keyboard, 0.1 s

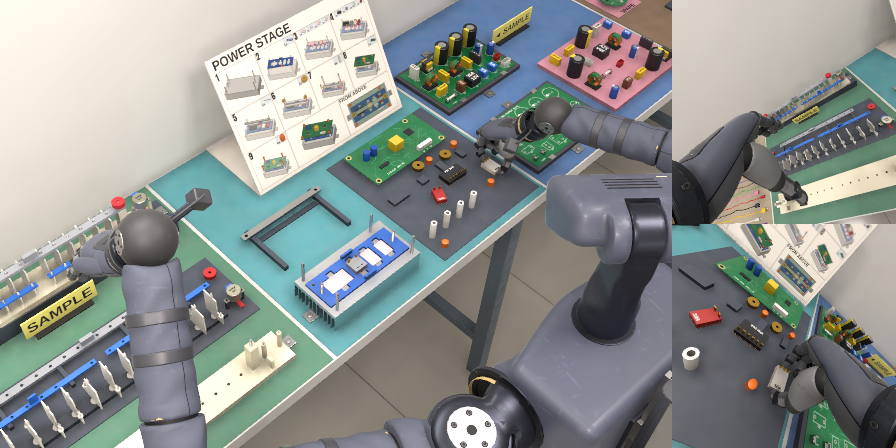R 346 1316 1329, 0 100 1, -70 0 72, 21, tips 15 22 124, 15 72 125, 6 43 74, -9 40 66, -21 39 60. L -287 980 741, 0 100 0, 77 0 -64, 96, tips 15 12 123, 21 -106 124, 4 -106 125, -13 -107 122, -28 -104 102. Base. Camera 1333, 1 75 66, 100 -1 0

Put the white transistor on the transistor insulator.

R> x16 thumb 0 2 0 index 0 -2 0 middle 0 0 -1
